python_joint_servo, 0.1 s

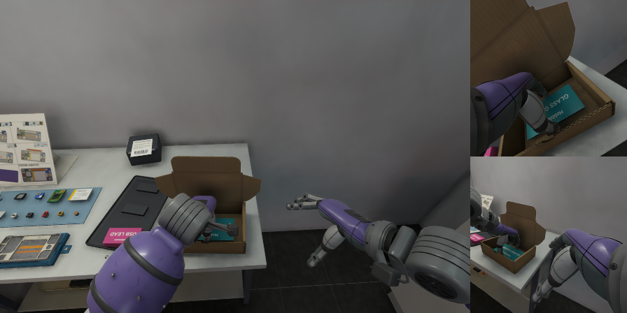R joints 30 62 -24 131 40 -34 47, 439 -139 124, 13 50 -85, 94 20 26, 96, tips 15 -12 123, 21 106 124, 4 106 125, -13 107 122. L joints 47 14 -33 107 0 -82 35, 512 69 23, 0 0 -100, -100 1 0, 40, tips 15 -9 124, 15 -84 125, 6 -45 63, -10 -43 55. Torso joints 364. Base. Camera 190 0 549, 76 0 -65, 0 -100 0
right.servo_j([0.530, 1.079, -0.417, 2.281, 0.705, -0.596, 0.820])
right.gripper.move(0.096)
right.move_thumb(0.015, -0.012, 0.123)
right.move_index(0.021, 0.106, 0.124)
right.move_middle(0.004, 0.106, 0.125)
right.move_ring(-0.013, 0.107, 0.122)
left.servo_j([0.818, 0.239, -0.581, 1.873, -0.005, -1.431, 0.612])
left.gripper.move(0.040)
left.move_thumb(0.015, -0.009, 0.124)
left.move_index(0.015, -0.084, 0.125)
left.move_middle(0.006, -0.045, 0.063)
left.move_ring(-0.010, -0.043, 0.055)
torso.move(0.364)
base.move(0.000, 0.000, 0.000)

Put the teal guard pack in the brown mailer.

left.servo_j([0.819, 0.239, -0.581, 1.874, -0.004, -1.432, 0.612])
left.gripper.move(0.026)
left.move_thumb(0.015, -0.013, 0.124)
left.move_index(0.015, -0.080, 0.125)
left.move_ring(-0.010, -0.042, 0.056)
